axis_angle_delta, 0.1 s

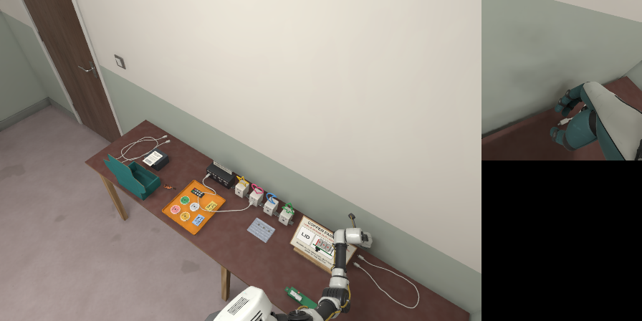R 469 -682 151, 27 2 -96, -2 -100 -3, 27, tips 15 26 124, 24 67 126, 6 68 125, -10 40 66, -22 39 60. Base. Camera -180 78 1617, 65 -10 -76, -10 -99 4

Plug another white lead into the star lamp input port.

position: -0.2 -0.3 0.1; rotation: -0.13 0.03 0.99 1.5; thumb: 0.0 -0.1 0.0; index: 0.0 0.0 0.0; middle: 0.0 0.1 0.0; ring: 0.0 0.0 0.0; little: 0.1 0.0 -0.1
base: 0.0 0.0 0.0
